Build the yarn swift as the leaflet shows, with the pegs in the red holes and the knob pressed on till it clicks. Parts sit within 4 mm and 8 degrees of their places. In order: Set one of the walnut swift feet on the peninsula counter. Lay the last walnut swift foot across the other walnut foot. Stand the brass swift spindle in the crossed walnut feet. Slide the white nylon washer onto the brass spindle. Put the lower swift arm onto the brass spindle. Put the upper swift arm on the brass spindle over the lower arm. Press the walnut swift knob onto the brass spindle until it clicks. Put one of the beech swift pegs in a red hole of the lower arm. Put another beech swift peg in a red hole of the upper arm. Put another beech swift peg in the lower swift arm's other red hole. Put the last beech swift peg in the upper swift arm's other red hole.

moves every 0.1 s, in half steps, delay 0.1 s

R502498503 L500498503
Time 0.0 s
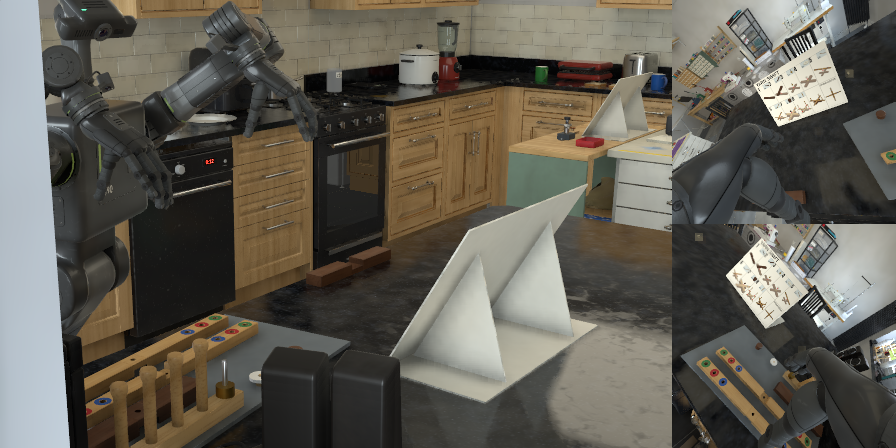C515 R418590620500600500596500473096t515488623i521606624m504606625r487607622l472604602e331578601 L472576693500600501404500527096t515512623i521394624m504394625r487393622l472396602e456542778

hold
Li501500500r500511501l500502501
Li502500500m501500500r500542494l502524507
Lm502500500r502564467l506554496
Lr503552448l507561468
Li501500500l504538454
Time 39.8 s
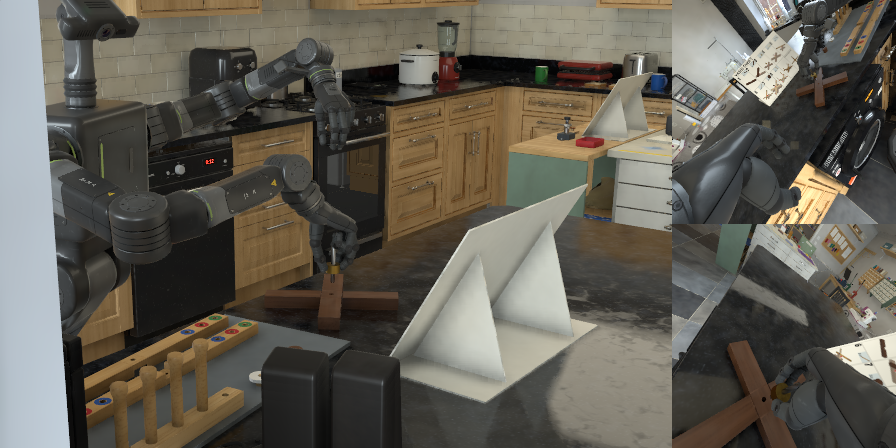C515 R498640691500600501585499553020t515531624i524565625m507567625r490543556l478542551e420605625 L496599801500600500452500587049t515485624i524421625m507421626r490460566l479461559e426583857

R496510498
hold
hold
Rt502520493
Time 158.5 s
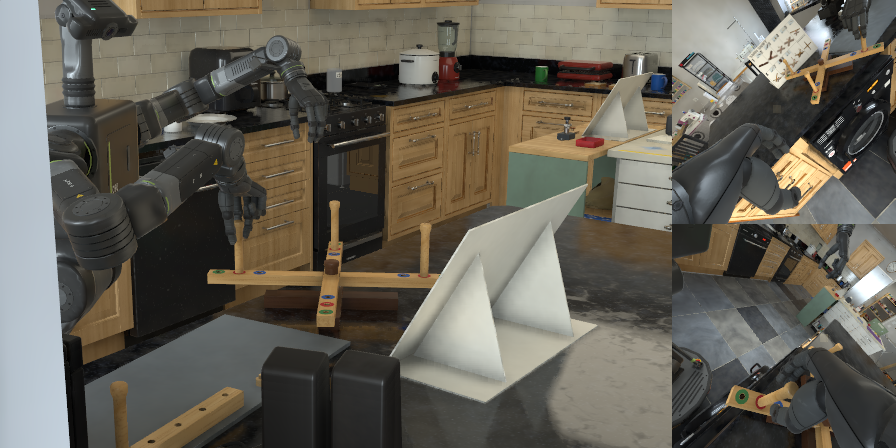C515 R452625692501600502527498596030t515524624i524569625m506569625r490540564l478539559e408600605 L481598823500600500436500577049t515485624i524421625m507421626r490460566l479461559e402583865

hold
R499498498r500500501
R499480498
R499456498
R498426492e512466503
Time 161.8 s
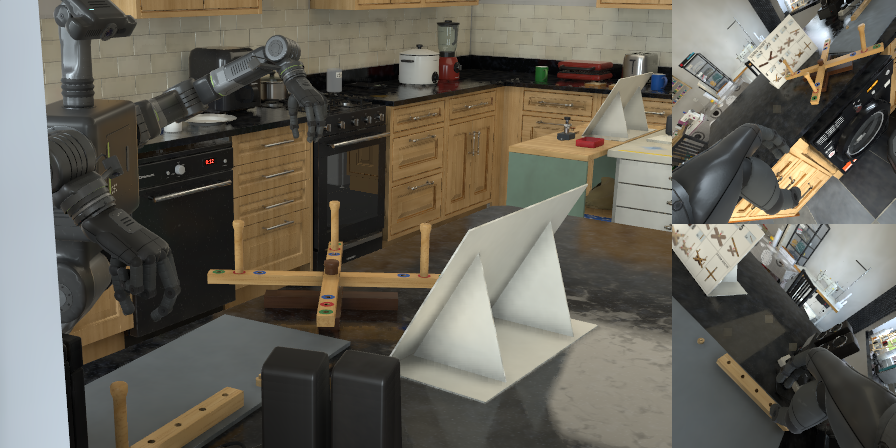C515 R435612549500600501594500467030t515524624i524569625m506569625r490540566l479539560e348581597 L480598822500600500436500577049t515485624i524421625m507421626r490460566l479461559e402583865

R493504388498536501500
R494514403498532501500
R496524427498526501500
R498528454498516501500
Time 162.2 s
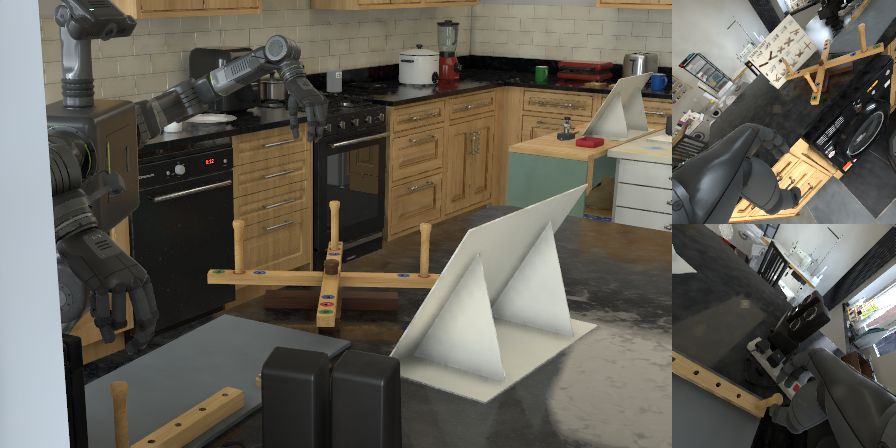C515 R433615528500600501584500446030t515524624i524569625m506569625r490540566l479539560e360585594 L480598822500600500436500577049t515485624i524421625m507421626r490460566l479461559e402583865

R500526482498508501500
R501518497
hold
hold
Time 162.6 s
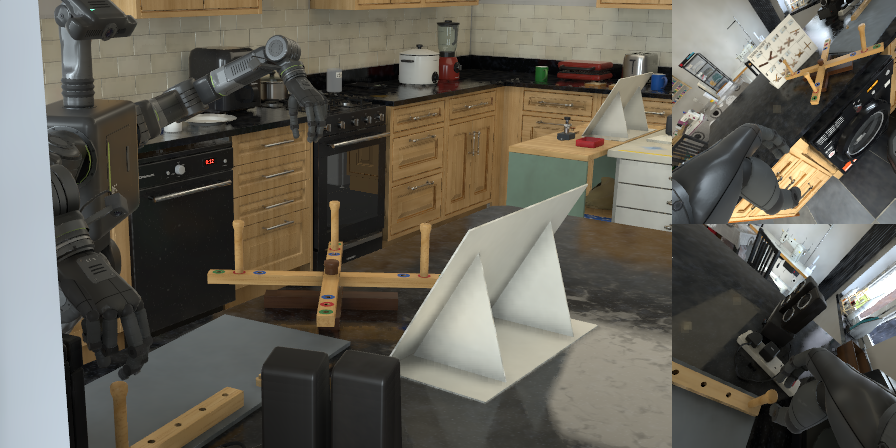C515 R432620524500600500581501441030t515524624i524569625m506569625r490540566l479539560e363587594 L480598822500600500436500577049t515485624i524421625m507421626r490460566l479461559e402583865

hold
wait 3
R504496505
R507496506
hold
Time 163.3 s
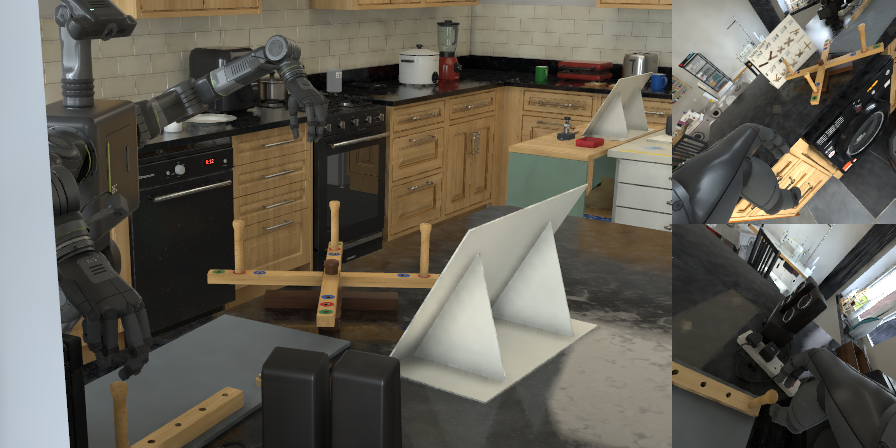C515 R433620524500600500581500441030t515524624i524569625m506569625r490540566l479539560e363586594 L480598822500600500436500577049t515485624i524421625m507421626r490460566l479461559e402583865

hold
hold
R501516502
R502534504
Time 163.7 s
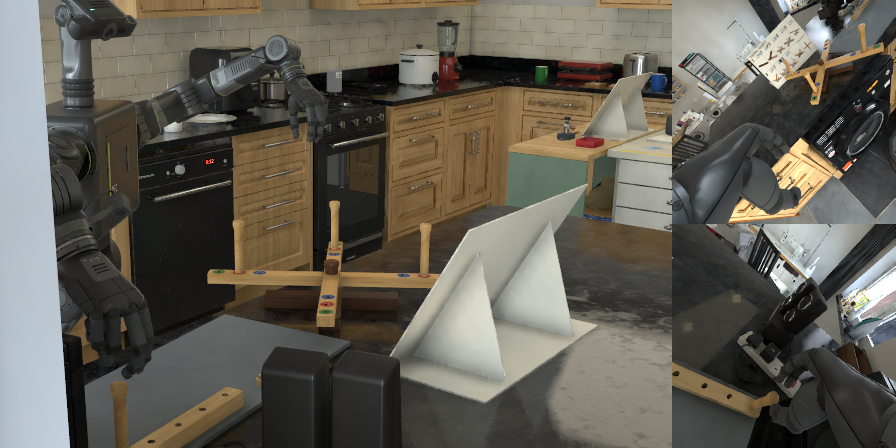C515 R433619524500600500581500441030t515524624i524569625m506569625r490540566l479539560e363587594 L480598822500600500436500577049t515485624i524421625m507421626r490460566l479461559e402583865

R501546502
R501546502499500498500
R503540501
R501532502
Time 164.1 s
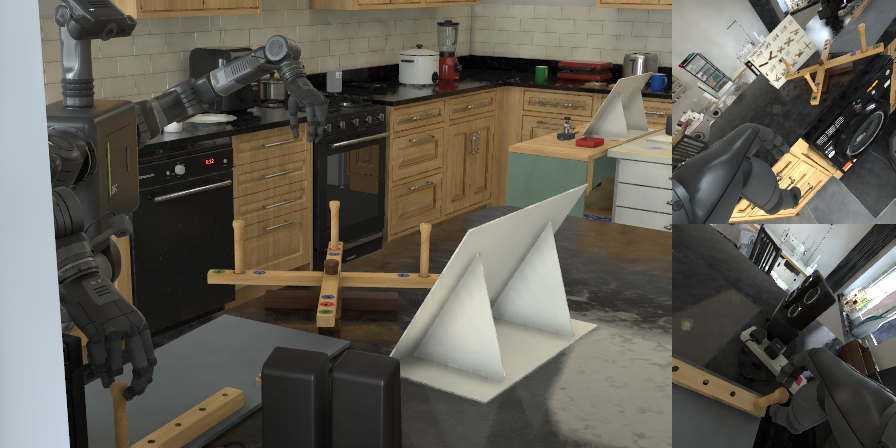C515 R433628524500600500581500441030t515524624i524569625m506569625r490540566l479539560e361586594 L480598822500600500436500577049t515485624i524421625m507421626r490460566l479461559e402583865

R501518502
hold
hold
hold
